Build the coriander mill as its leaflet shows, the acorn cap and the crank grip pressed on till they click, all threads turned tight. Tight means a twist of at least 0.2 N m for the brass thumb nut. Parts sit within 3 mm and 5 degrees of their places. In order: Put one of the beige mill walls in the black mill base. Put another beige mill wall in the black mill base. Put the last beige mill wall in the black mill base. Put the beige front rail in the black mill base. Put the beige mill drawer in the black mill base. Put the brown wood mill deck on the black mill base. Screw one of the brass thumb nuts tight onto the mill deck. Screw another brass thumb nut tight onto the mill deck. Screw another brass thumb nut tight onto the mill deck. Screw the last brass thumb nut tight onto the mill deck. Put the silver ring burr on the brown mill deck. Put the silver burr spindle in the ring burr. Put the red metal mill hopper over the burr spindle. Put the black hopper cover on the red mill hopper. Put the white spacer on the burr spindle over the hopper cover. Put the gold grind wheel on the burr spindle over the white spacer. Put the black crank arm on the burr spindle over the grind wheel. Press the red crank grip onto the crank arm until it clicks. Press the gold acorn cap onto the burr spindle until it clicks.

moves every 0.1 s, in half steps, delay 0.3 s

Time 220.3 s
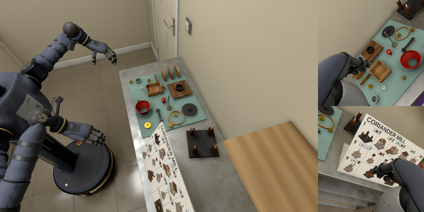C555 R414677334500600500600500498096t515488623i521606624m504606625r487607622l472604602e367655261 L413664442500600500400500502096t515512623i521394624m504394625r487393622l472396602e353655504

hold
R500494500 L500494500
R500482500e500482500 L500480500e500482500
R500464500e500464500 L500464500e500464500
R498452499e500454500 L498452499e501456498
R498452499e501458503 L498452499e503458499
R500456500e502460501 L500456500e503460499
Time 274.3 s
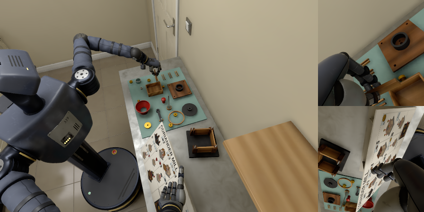C555 R510662287516524596491597477096t515488623i521606624m504606625r487607622l472604602e427649242 L481718470501600502404501471002t515462624i524446626m506444625r491460557l479460552e380649471

L538462388502508501500r500498499l500499500e583506516
L542468386500506500500e600506514
L545472386500506500500e615506508
L547476387502508501500
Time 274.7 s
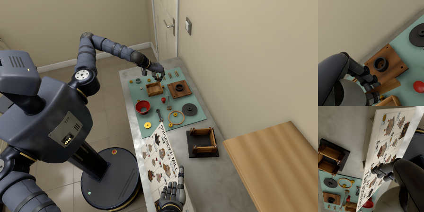C555 R510662287516524596491597477096t515488623i521606624m504606625r487607622l472604602e428649242 L488708446501600503403501476002t515462624i524447626m506444625r490459557l478459551e389649473

L551480388502508501500
L552486386500506500500
L554490388501506498500
L557494390503506500500
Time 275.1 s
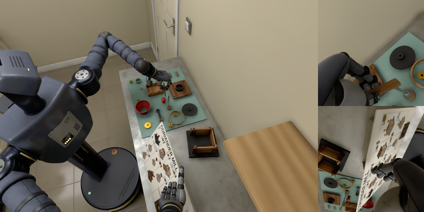C555 R510662287516524596491597477096t515488623i521606624m504606625r487607622l472604602e427650242 L498702421500600504402501481002t515462624i524447626m506444625r490457556l478458551e414650475

L560498390501506498500
L561506391501506498500
L563512392501506498500e604500414
L563520395500506500500e592500410
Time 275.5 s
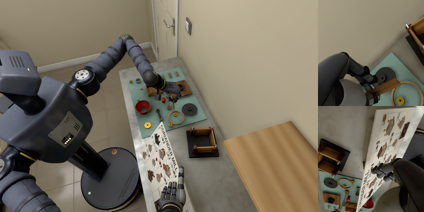C555 R510662287516524596491597477096t515488623i521606624m504606625r487607622l472604602e427650242 L510700397501600505401502485002t515462624i524447626m506444625r490457556l478458551e445650465

L563530399501506498500e578506409
L562548406501506498500e565520409
L556560417e552522416
L541568443
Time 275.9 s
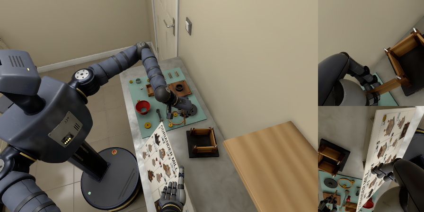C555 R510662287516524596491597477096t515488623i521606624m504606625r487607622l472604602e427649242 L524704373501600506401502489002t515462624i524447626m506444625r490457556l478458551e468651447

L524566468500502497500
L510554487
L503538500
L500520503
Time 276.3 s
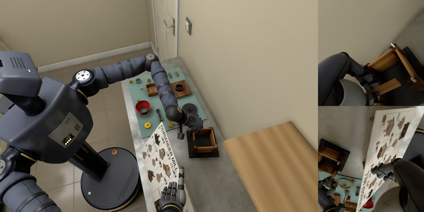C555 R510662286516524596491597477096t515488623i521606624m504606625r487607622l472604602e428650242 L535717357501600507400502492002t515462624i524447626m506444625r490457556l478458551e480655428

hold
hold
hold
L499500502
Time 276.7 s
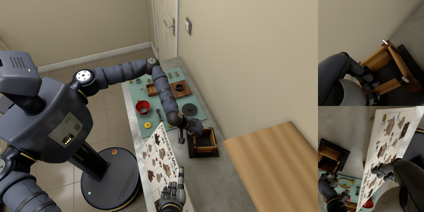C555 R510662287516524596491597477096t515488623i521606624m504606625r487607622l472604602e428650242 L536724357502600507400503492002t515462624i524447626m506444625r490457556l478458551e481659426

L499504502500498500500
L499508502498496499500
L499510502497494498500
L497510500497494498500
L498510499t504482494i497511496
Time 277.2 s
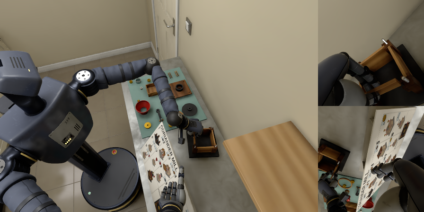C555 R510662287516524596491597477096t515488623i521606624m504606625r487607622l472604602e428650242 L535724357502600507400503492002t515462624i524447626m506444625r490457556l478458551e481660426

L500508497
L501506496
L500506497
L500506500496500499500
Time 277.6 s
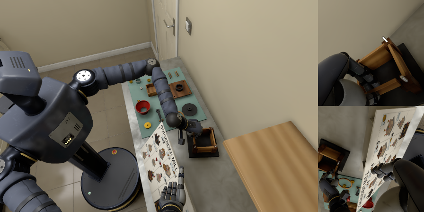C555 R510662287516524596491597477096t515488623i521606624m504606625r487607622l472604602e428650242 L535727357503600505401504488002t515462624i524447626m506444625r490457556l478458551e480661426

L499506502494500501500
L499508502496500502500
L500510500497500500500
L500510500497500500500
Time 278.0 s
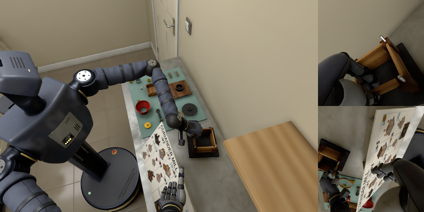C555 R510662287516524596491597477096t515488623i521606624m504606625r487607622l472604602e428650242 L535728356503600504401504488002t515462625i524447626m506444625r490457556l478458551e480662426

L499510502496500502500
L499512502
L502512501499500502500
L502512501499500502500
